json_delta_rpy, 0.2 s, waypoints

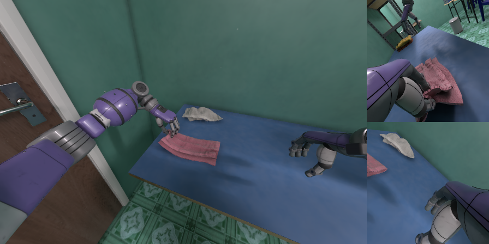R 499 -254 903, 0 1 -100, 99 13 0, 50, tips 15 14 125, 21 79 125, 4 79 125, -13 80 122. L 594 185 834, -2 -17 -98, 10 98 -18, 5, tips 16 -38 123, 21 -58 125, 3 -59 125, -12 -54 122. Base. Head 14 36. Camera 203 22 1201, 79 20 -58, 25 -97 0

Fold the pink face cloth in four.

{"right": {"position": {"x": 0.0, "y": 0.1, "z": 0.1}, "thumb": {"thumb_x": 0.1, "thumb_y": -0.3, "thumb_z": 0.0}, "index": {"index_x": 0.0, "index_y": -0.2, "index_z": 0.0}, "middle": {"middle_x": 0.0, "middle_y": -0.4, "middle_z": 0.0}, "ring": {"ring_x": 0.0, "ring_y": 0.5, "ring_z": 0.0}}, "left": {"position": {"x": 0.0, "y": 0.0, "z": -0.1}, "rotation": {"roll": -0.1, "pitch": 0.1, "yaw": 0.0}, "grip": 0.00, "thumb": {"thumb_x": 0.3, "thumb_y": -10.6, "thumb_z": -3.7}, "index": {"index_x": -0.2, "index_y": 8.7, "index_z": -2.9}, "middle": {"middle_x": 0.4, "middle_y": 4.2, "middle_z": -1.8}, "ring": {"ring_x": 0.0, "ring_y": -0.7, "ring_z": 0.0}}, "base": {"forward": 0.0, "left": -0.4, "turn_left": 0.0}, "head": {"pan": 0.2, "tilt": -0.1}}
